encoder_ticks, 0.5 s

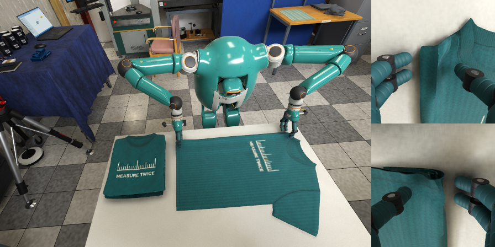R joints 59 100 -64 142 -119 60 70, 349 -323 26, 25 0 -97, -97 0 -25, 51, tips 0 -35 145, 12 33 146, -12 33 147. L joints 76 94 -81 143 -122 63 77, 352 289 25, 25 -1 -97, 97 -1 25, 51, tips 0 35 145, 12 -33 147, -12 -34 146. Torso joints 438. Base. Camera 1003 -290 829, -70 1 -71, 7 100 -6
2718,3183,1319,3662,693,2733,2840,51,0,-35,145,12,33,146,-12,33,147,2915,3119,1127,3678,663,2763,2922,51,0,35,145,12,-33,147,-12,-34,146,438,0,0,2048

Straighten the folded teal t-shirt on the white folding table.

2732,3183,1324,3655,742,2749,2815,51,0,-35,146,12,34,146,-12,33,147,2928,3120,1132,3671,713,2772,2897,50,0,34,145,12,-33,147,-12,-34,146,438,0,0,2048
